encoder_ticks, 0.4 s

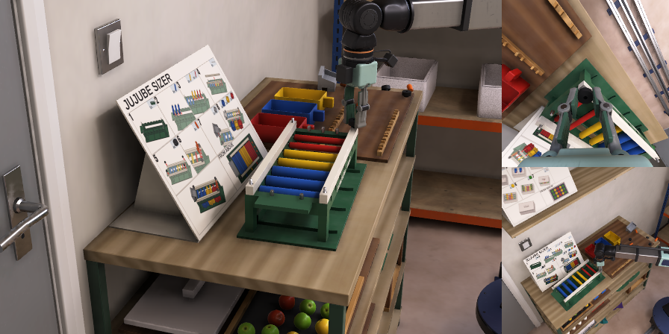R joints 36 92 114 113 0 -92 167, 606 -403 975, 0 0 -100, 40 92 0, 24. Torso joints 690. Base. Camera 1990 220 1526, -77 -50 -41, -54 84 -1
2457,3093,114,113,2049,1004,3952,24,690,0,0,2048

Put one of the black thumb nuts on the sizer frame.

2458,3091,114,113,2048,1006,3959,34,690,0,0,2048
